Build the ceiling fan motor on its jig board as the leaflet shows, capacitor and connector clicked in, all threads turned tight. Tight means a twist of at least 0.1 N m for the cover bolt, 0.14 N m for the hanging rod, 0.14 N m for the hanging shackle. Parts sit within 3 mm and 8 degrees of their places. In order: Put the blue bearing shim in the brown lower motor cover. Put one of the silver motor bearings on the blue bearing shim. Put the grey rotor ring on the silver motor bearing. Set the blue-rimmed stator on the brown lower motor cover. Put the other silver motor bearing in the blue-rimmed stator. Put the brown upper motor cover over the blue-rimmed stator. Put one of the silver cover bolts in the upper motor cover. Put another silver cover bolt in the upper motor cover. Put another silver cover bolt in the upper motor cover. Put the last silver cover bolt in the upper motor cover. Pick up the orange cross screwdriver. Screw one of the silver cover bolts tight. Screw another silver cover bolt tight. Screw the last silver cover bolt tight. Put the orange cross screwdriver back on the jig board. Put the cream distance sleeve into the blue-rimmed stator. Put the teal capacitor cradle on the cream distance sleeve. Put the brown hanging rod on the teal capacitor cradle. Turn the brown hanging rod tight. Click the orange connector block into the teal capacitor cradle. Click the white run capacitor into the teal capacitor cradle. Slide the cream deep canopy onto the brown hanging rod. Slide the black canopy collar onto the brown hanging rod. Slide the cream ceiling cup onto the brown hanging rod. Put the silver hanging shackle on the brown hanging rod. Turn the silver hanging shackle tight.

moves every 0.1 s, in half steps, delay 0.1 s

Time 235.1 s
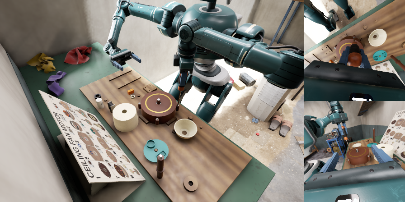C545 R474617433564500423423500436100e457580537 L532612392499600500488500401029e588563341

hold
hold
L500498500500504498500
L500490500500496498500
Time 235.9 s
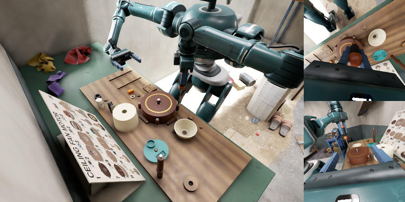C545 R474617433564500423423500436100e457580537 L532611392500600500505500400029e588561342

L500500500502392500500e510478506
L500500498502390500500
L500500500500390500500
L500500500500390498500e504476510
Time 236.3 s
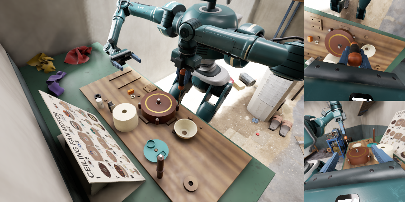C545 R474617433564500423423500436100e457579537 L532611392500600500574500433029e590556343

L500500500502390500500
L498500500502392500500e508474512
L500500500502392500500
L500498502500390498500
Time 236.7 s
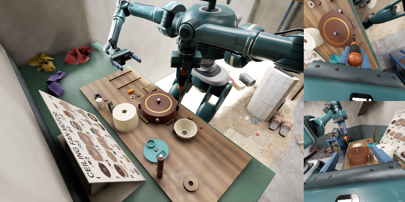C545 R474617433564500423423500436100e457580537 L532611392500600500600500506029e591552345

L500500502500390500500e506472514
L500500500500390500500
L500500500502392500500e508472516
L500500500502392500500
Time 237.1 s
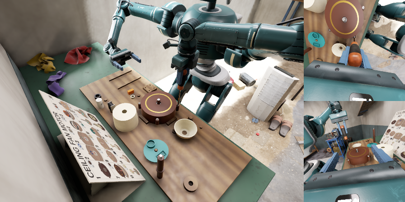C545 R474617433564500423423500436100e457579537 L532611392500600500566500575029e592546348

L500498500502390500500
L500500500502390500500e506468522
L498500500502392498500
L500500500500392498500
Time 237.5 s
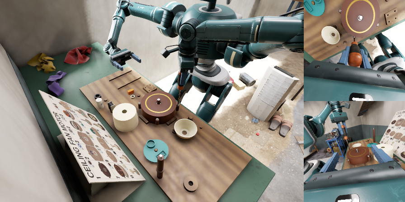C545 R474617433564500423423500436100e457579537 L532611392500600501492499600029e594540351

L500500500500390498500
L500500500500390500500e506464530
L500498500502390500500
L500500500502398500500e504482518
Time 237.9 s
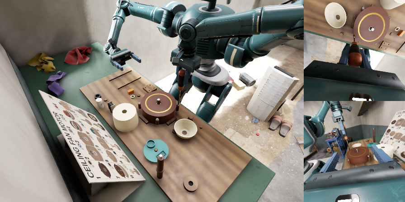C545 R474617433564500423423500436100e457579537 L532612392500600500424500565029e595534356

L500506500500438500500
L500514500500488500500
L500510500500544500500
L500506500500586500500
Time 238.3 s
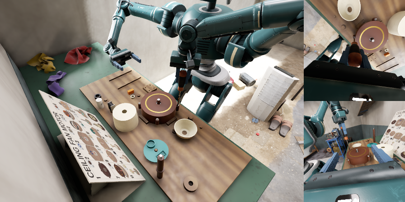C545 R474617433564500423423500436100e457579537 L532613392500600500403500525029e595531359

L500506500500606500500
L502506500500610500500
L502506500498612500500
L502506498500610500500
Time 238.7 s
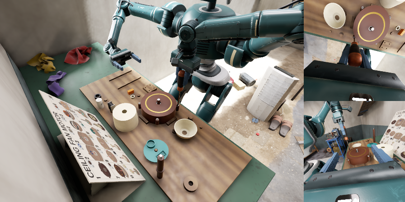C545 R474617433564500423423500436100e457579537 L532613392500600500440500580029e594538353

L502506498500610500500e494530480
L502506498498612500500
L502506500498612500500
L500506498498610500500e492528486
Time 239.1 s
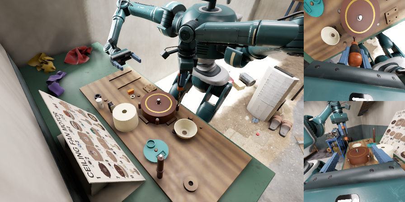C545 R474617433564500423423500436100e457579537 L532613392500600500514500599029e593544349

L500506498498610500500
L502506498498612500500
L502506498498610500500e494526486
L502508496498610500500
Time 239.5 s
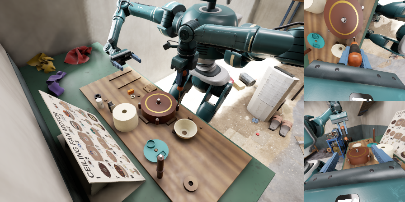C545 R474617433564500423423500436100e457580537 L532613392500600500580500560029e591550346

L500508498498610500500
L500508498498612500500e494524490
L500508498498612500500e494520492
L500508498498610500500e496522490
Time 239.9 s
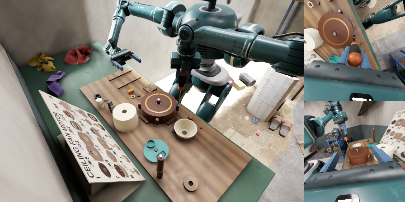C545 R474617433564500423423500436100e457579537 L532613392500600500599500486029e590555344

L500508498498610500500e494526490
L500508498498612500500e494524492
L502508498498610500500e496526490
L502508498498612500500e496526490
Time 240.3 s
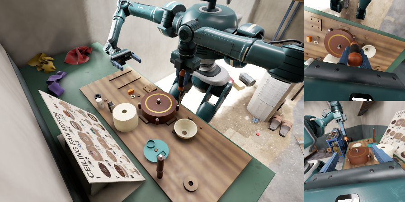C545 R474617433564500423423500436100e457580537 L532613392500600500560500420029e589559342

L502508498500610500500e498524492
L500508498500602500500e496522494
L500508498500568500500
hold
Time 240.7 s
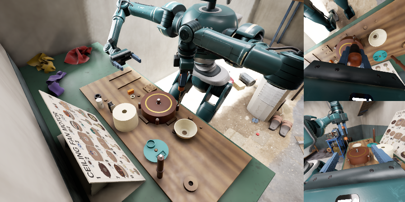C545 R474617433564500423423500436100e457579537 L532613392499600500488500401029e588563341

L502508500500506500500
hold
L500506500
L500498500500502498500
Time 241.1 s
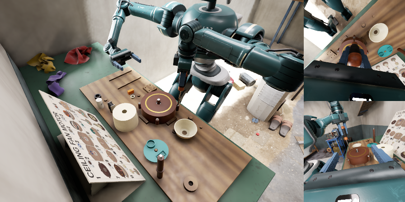C545 R474617433564500423423500436100e457579537 L532613392499600500476500403029e588564341

L500488500500496498500
L502488500500458500500
L500494500500416500500e506478506
L500500498502394500500
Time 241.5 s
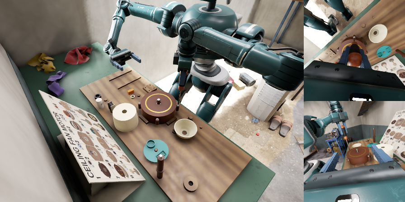C545 R474617433564500423423500436100e457579537 L532611392500600500487500401029e588563341

L498498500502392500500
L500500500502390500500e506478508
L500500500502388498500
L500500500502390498500
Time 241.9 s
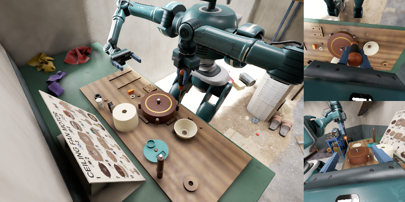C545 R474617433564500423423500436100e457579537 L532611392500600500560500420029e589558342

L500500500500390500500e508474510
L500500500500390500500
L500500500500390500500
L500500500502392500500e508476510
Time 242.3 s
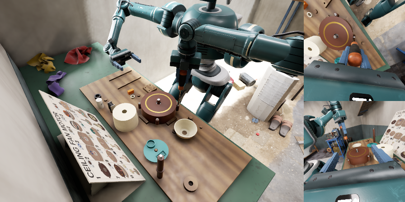C545 R474617433564500423423500436100e457580537 L532611392500600500599500488029e591553344

L500500500502392500500
L500500502502390500500
L500500500500390500500e506472516
L500500500500390500500
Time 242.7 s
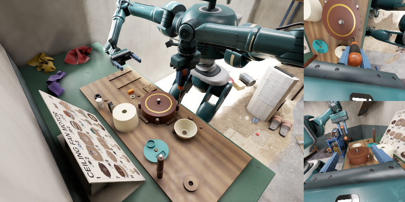C545 R474617433564500423423500436100e457579537 L532612392500600500579500562029e592549346

L500500500502398498500
L500506500502438500500e502484510
L500512500500486500500
L500510500498544500500
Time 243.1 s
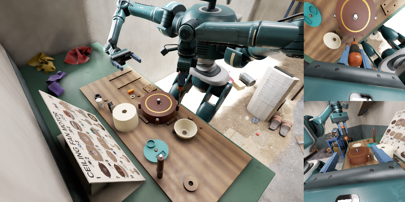C545 R474617433564500423423500436100e457579537 L532612392500600500524500597029e593544349

L500506500498588500500
L500506498498610500500
L502506498498612500500e494526486
L502506498498612500500
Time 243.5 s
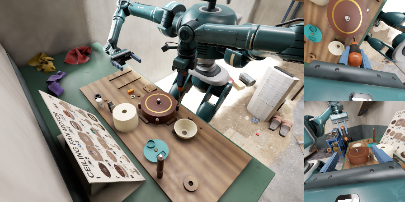C545 R474617433564500423423500436100e457579537 L532613392500600500568500573029e592548347

L502506498498614500500
L500506498498614500500e494526488
L500506498498612500500
L500506498498614500500
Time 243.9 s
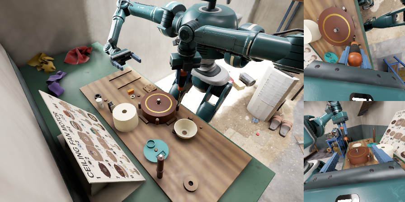C545 R474617433564500423423500436100e457579537 L532613392500600500600500503029e591553344

L500506498498614500500e494524490
L500506498498612500500
L500506498498608500500
L500506498498584500500e498518492
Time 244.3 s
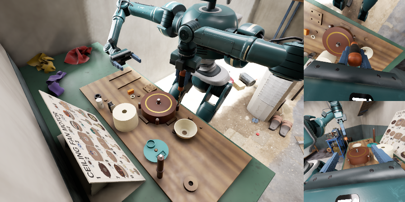C545 R474617433564500423423500436100e457579537 L532613392500600500572500430029e589558343

L502506498500554500500
L502506498500538500500
L500506498500536500500
L500506498500534500500
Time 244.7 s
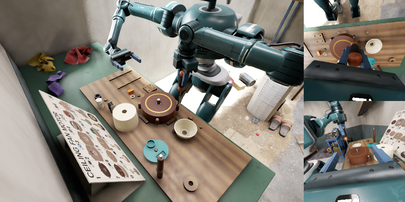C545 R474617433564500423423500436100e457579537 L532613392500600500533500406029e589560342

L500506500498534500500
L500506500498536500500
L500506500498536500500e500504498
L502506498500536500500
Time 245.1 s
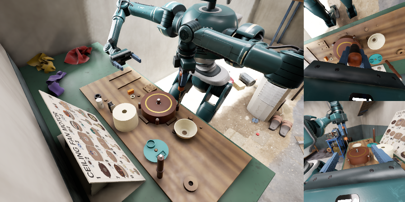C545 R474617433564500423423500436100e457579537 L532613392500600500510500401029e588562341

L502506498500534500500
L500506498500528500500
L500506500500520500500
L500500500500492500500
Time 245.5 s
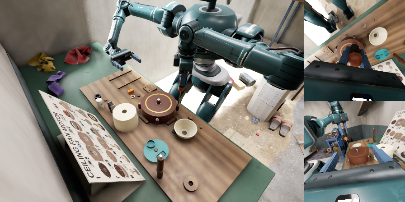C545 R474617433564500423423500436100e457580537 L532613392499600500489500401029e588563341

hold
hold
hold
hold
L500494500
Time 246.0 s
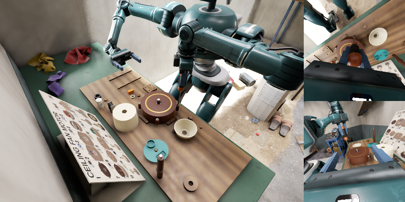C545 R474617433564500423423500436100e457580537 L532613392499600500492500400029e588563341

L500490500
hold
hold
hold
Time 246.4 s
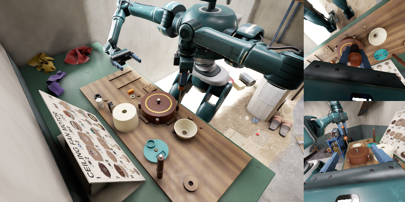C545 R474617433564500423423500436100e457580537 L532611392499600500492500400029e588562341

L500482500
L500466500500498500500
L498462500500484500500
L496468498500466500500e504474508
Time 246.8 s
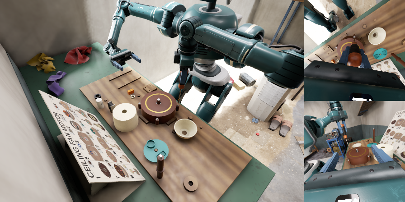C545 R474617433564500423423500436100e457580537 L532608392499600500493500400029e588561341

L490474492500434500500e506470510
L484482488502408500500e504474510
L480488484502394500500e502476510
L476490480500392500500e500474512
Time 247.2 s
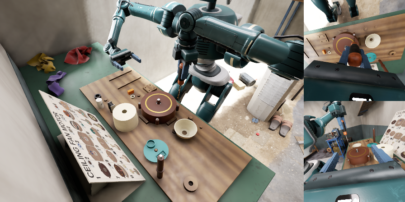C545 R474617433564500423423500436100e457580537 L530603390499600500536500407029e589556343

L474492478500390500500e496476512
L472494480502390500500e496476512
L472494478502390500500e494476514
R502500496500500500460 L472496478502390500500e492476514
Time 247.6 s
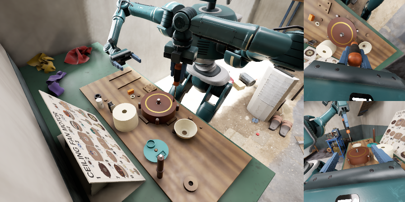C545 R474617433564500423423500436100e457580537 L524601386500600499592500460029e588551346

R510496480500500500460 L472496478500390500500e492478514
R520494458500500500460 L472498478500390500500e490476516
R530490434500500500460 L472498476502390500500e488478516
R535486418 L472498476502390500500e488478516
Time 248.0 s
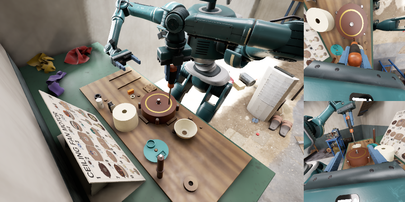C545 R476617428564500423423500436077e455579534 L519601382500600499593500538029e587546349

R539486410 L472500478500390500500e486480516
R541486408 L472500478500390500500e484480518
R541484410 L472502480500392500500e484480520
R541484410 L474502480502390500500e484480520
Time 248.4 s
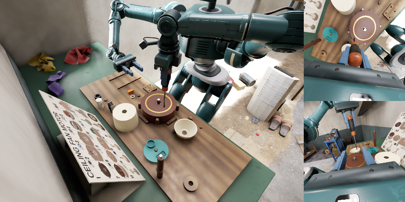C545 R484614410565500424424500435046e450577518 L513600377501600500538500592029e584542352

R539484410 L476504482502390500500e486480520
R537486414 L480506484500396500500e486480520
R531488430502500500500 L486508490500412500500
R522490450 L492506494500434500500
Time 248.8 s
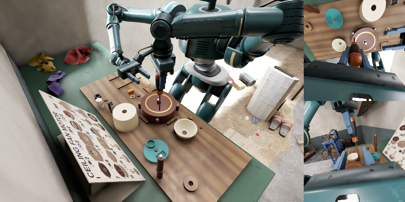C545 R492611392565500424424500435046e447578501 L507602373501600500462500593029e580537357

R510496474 L498504498500466500500
R502498490 L500500500500488500500
L500500500
hold
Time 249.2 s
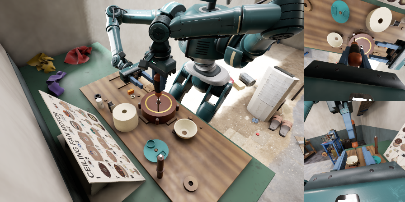C545 R495610385565500424424500435046e448578494 L507603373501600500436500577029e580536358

R502500498
R512500486
R524498472
R532498460
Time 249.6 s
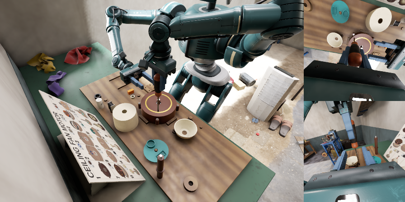C545 R497610383565500424424501435046e448578493 L506602373500600500436500577029e580536358

R536498456
R536502458
R534500462
R526500470
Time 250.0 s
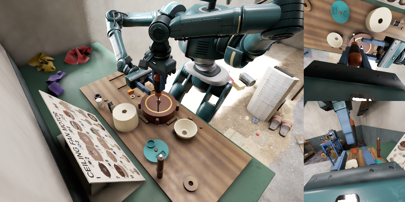C545 R504609374565500424424500435046e449581484 L506603373501600500436500577029e580536358

R516500480
R508500490
hold
R500500500
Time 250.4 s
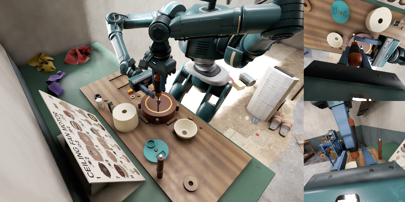C545 R507609370565500424424500435046e450582479 L506603373501600500436500577029e580536358

R500500502500500500467
hold
R500500500
hold
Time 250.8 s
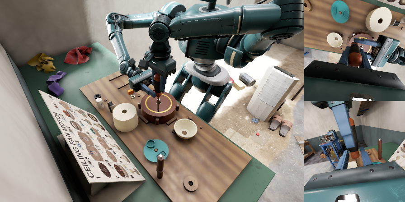C545 R507609371565500424424500435031e450582479 L506603373501600500436500577029e580536358

hold
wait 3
L500500500500500500517
hold
hold
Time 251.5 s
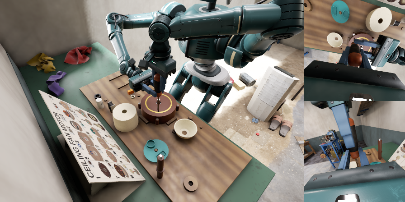C545 R507609370565500424424500435026e450582479 L507603373501600500436500577031e580536358

hold
hold
hold
L500486500
L500460500
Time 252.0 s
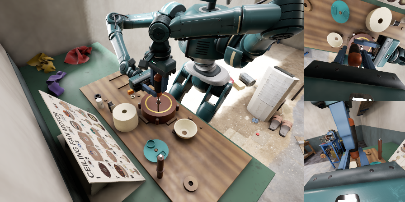C545 R507609370565500424424500435026e450582479 L507602373501600500436500577046e580536358

R498500500504506504500 L500432502
R494502502514516512500 L500408502
R484506506528528520500 L502428494500510500500
R474512512540540526500 L500480482500524500500
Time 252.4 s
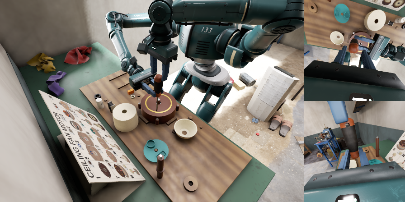C545 R506610371558509419419500442026e450581481 L506587373500600500436500577046e581533360

R464522518550546526500e496478530 L498536466500534500540e500520482
R456528526556548522500 L498566456500538500540
R450528532556548518500 L500582450498538500540
R450530538558548516500 L498590448498538500540
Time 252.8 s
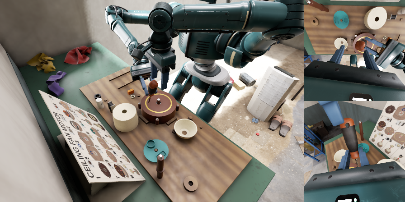C545 R498614375526547415404501471026e449576487 L506595365501600501457500590063e581536357

R448528542560550510500 L498594446498538500540
R448532548562550504500 L498600444498538500533
R450532548560550498500 L498598444498536500500
R450532550560550494500e524462464 L498600444500536500500e492550474
